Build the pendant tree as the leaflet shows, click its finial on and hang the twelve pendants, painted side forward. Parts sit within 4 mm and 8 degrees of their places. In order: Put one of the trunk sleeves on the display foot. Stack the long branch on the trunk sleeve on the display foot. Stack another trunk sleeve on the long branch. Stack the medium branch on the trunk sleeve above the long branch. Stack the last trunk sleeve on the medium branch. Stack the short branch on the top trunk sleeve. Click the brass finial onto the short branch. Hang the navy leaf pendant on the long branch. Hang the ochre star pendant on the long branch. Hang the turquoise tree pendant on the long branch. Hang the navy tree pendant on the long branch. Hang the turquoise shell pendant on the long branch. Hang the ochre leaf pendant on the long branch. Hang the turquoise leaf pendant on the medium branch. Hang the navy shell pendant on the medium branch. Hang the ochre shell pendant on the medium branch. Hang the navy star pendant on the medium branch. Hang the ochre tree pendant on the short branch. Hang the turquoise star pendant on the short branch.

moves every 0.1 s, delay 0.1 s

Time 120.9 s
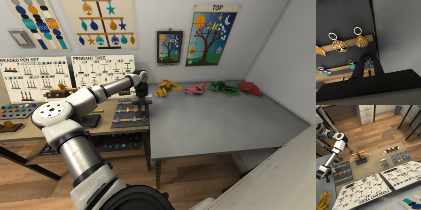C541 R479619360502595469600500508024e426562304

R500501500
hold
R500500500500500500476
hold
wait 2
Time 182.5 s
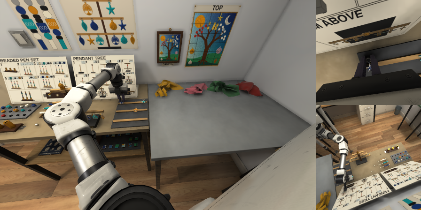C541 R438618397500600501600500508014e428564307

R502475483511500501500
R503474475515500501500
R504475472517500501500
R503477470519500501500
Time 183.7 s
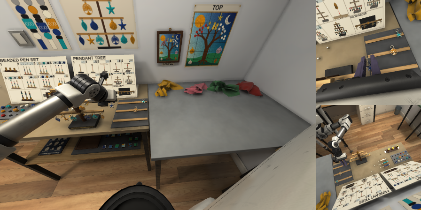C541 R436590360494572569600500508014e404561237

R487488466519500501500
R484491468519501502500
R482492470519501502500
R480494474519500501500
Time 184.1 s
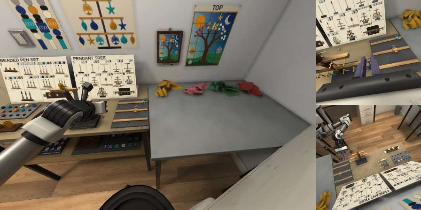C541 R430586346493550586600500507014e407578212

R479494480519500501500
R478495487518500502500
R479496493517500502500
R483496499515500501500
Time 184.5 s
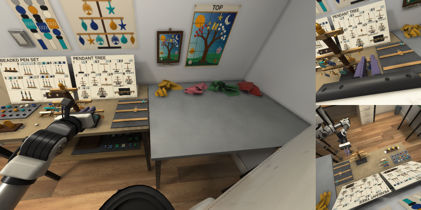C541 R421584340493526596600500508014e415598199

R487496502512500501500
R491497502508500501500
R495498501505500500500
R498499501503500500500
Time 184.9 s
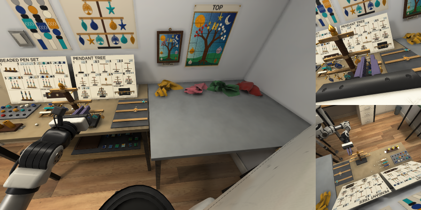C541 R417582341493513599600500507014e418607198

hold
hold
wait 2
R500501503
R499501507
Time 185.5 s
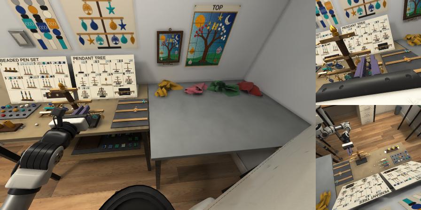C541 R417582341493512599600500507014e418608198

R499501512
R498500514e492501515
R498500515500499500500e492501516
R499500513
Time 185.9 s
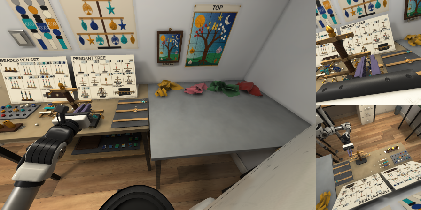C541 R416583346493512599600500507014e415609205

R499502509
R499502505
hold
hold
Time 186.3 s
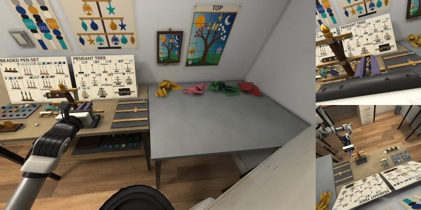C541 R416584349492512599600500508014e414611208

hold
R501500500500500500510
hold
hold
hold
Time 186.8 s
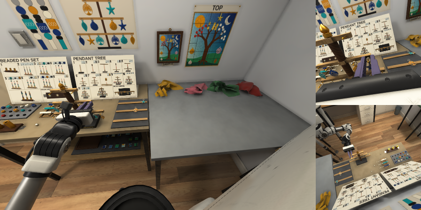C541 R416584349492512599600500508022e414611208

hold
hold
hold
hold
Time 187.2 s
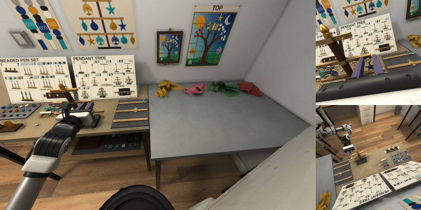C541 R416584349492512599600500508024e414611208

hold
hold
hold
hold
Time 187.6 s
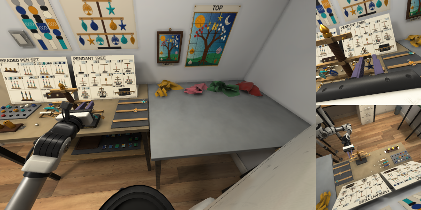C541 R416584349492512599600500508024e414611208

hold
hold
hold
R500500494
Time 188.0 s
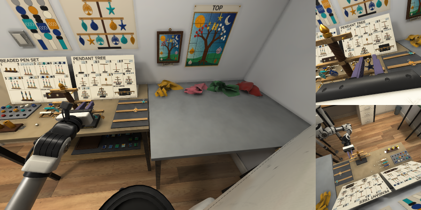C541 R416584349492512599600500508024e414611208

R501500488499500500500
R505501482496500500500
R510504481491500499500
R515507486486500499500
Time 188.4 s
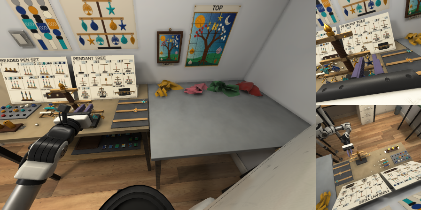C541 R418584343492518598600500508024e416606201

R518510493483500498500e490457499
R521512501481501498500
R524512506481501498500
R526511511481500499500
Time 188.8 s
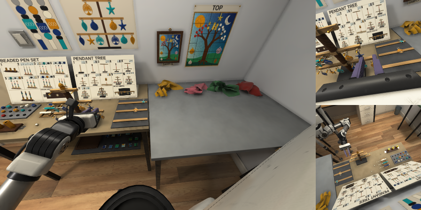C541 R427589342493542590600500508024e411589205

R526512515481500499500
R526512518480500498500
R526513521480500498500
R527513524481500499500
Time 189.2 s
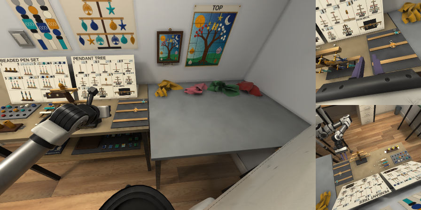C541 R438594350494566575600500508024e404571225

R527514526481500499500
R527514527481500498500
R526513528481500498500
R525513528481500499500
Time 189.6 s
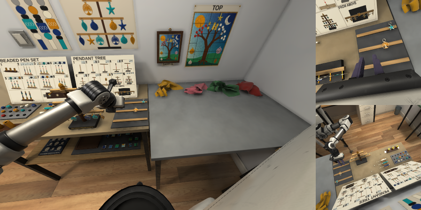C541 R449600361496584554600500508024e405558252

R524513527481500499500
R523514526482500498500
R521515525482500498500
R518515522481500499500
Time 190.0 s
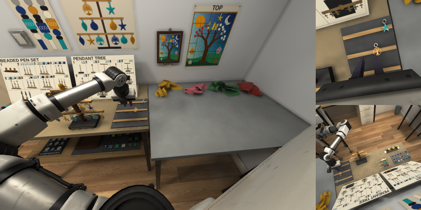C541 R459606372498596529600500507024e412554278

R515515519482500499500
R512514514484500499500
R509512510486500499500
R505508507490500499500
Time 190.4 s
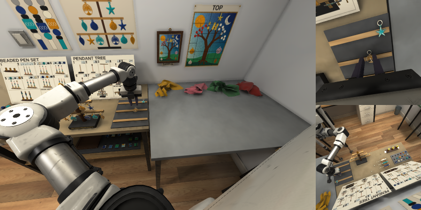C541 R465611378499600505600500507024e422555295

R503505504494500499500
hold
R500501500
hold
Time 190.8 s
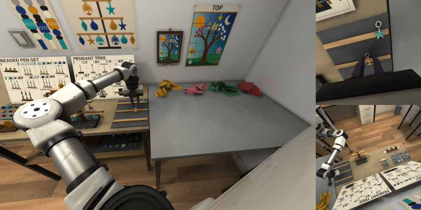C541 R465613379500600500600500507024e424556299

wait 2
R499504500
R498508501
R497514501500499501500
R498516501
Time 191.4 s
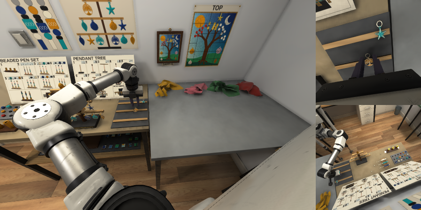C541 R465614379500600500600500507024e423557299

R500514501
R500509501
R500505500
hold
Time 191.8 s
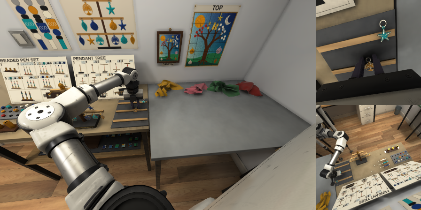C541 R465620379499600500600501508024e423560299

hold
R499500500500500500476
hold
hold
hold
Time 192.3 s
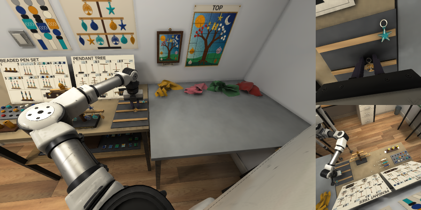C541 R464620379499600500600501508023e423560299

hold
hold
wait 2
R500493500
R499485499501500500500
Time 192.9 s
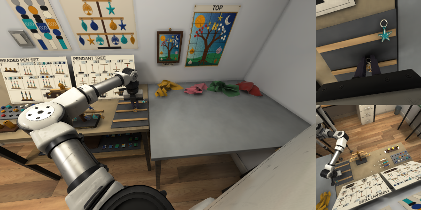C541 R464619379499600500600501508014e423559299

R494473494506500500500
R488466488511500501500
R483461483516500501500
R479462480518501501500
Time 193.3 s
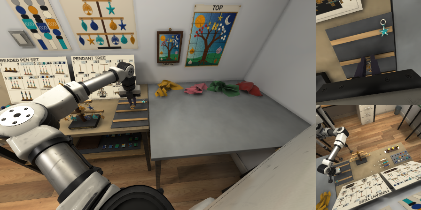C541 R461608376498599511600501508014e420555292

R476463477519500501500
R474465475519500502500
R472467474518500502500
R470470473518501501500
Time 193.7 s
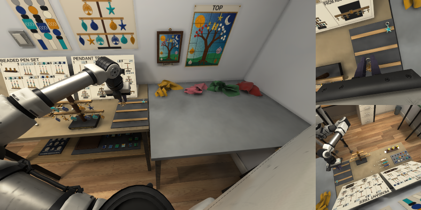C541 R449591365496591541600501508014e409549262

R467472472519500501500
R465474471519500501500e491525434
R463477472519500501500e495532437
R461480472519500502500e499539440
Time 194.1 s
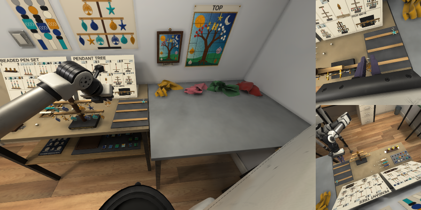C541 R434580353495576564600500508014e405559234

R458482473518500502500
R457483474518500502500
R456485477519501501500
R456487480519500501500
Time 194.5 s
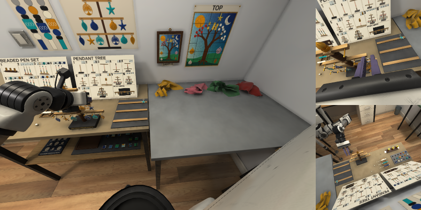C541 R416573342494556582600500507014e407578213

R455489485519500501500
R456490490519500502500
R457491495519500502500
R461491499518500502500
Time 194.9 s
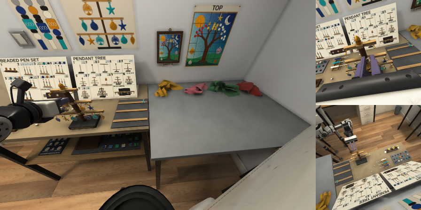C541 R400569338493535593600500507014e410594207

R468492502515500501500
R475494503512499501500
R484496503508499501500
R490497503505500501500
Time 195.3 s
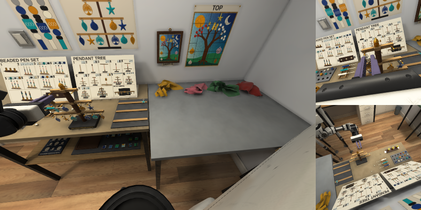C541 R387566338492514599600500508014e413609209

hold
R498499500501500500500
hold
R500500500
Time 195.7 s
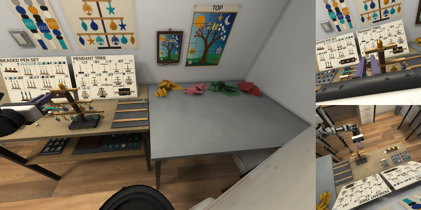C541 R385566339493512599600500507014e413610210

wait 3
R500500503
R499500507
R499500511
R499499513
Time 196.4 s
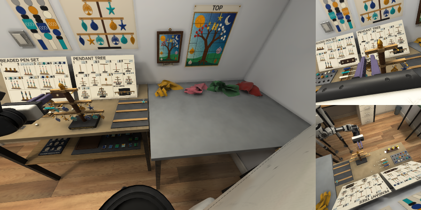C541 R385566341493512599600500508014e412610212

R499500513
R499501512
R499502509
hold
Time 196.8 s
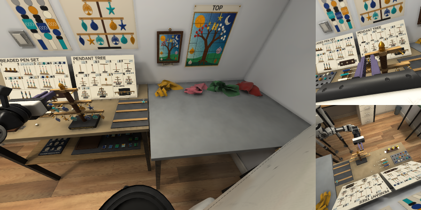C541 R385566346493512599600500507014e410608216

R500501501
hold
hold
hold
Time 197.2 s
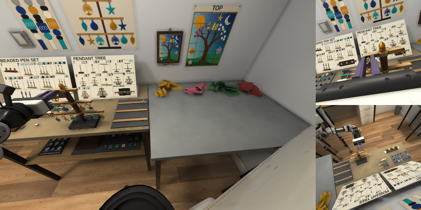C541 R385566347493512599600500507014e410608216

R500500500500500500510
hold
hold
hold
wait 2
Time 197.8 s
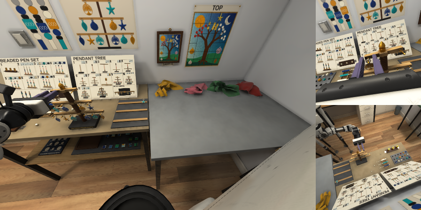C541 R385566347493512599600500507024e410608216

hold
hold
hold
hold
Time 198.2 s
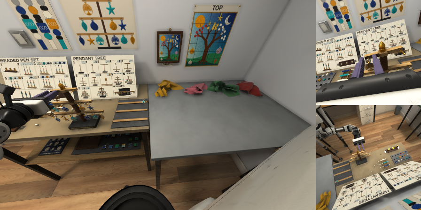C541 R385566347493512599600500507024e410608216

hold
R500499493
R503499486499500500500
R516501480495500499500
R531504480491500499500
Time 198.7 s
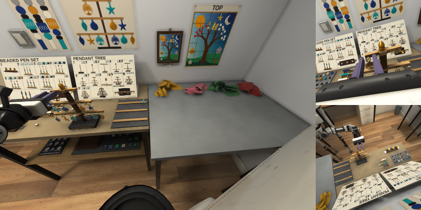C541 R385566344492513599600500508024e411609214

R543507486486500499500
R550510494482500498500
R553512504480500498500
R553514511479500498500
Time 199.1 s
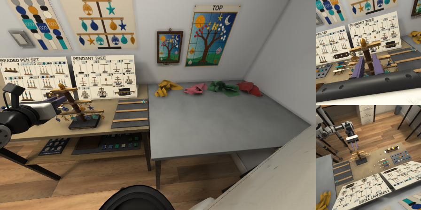C541 R404569338493534594600500508024e410594207

R551516519480500499500
R548517525481500499500e486443538
R545519530481500498500e488445550
R543520533481500498500e491451559
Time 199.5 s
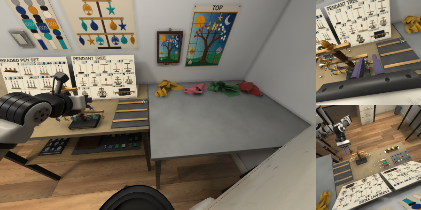C541 R423575345493556582600501508024e406577216

R540520535482500498500
R538520537482500498500
R536522538482500498500
R535523538482500499500
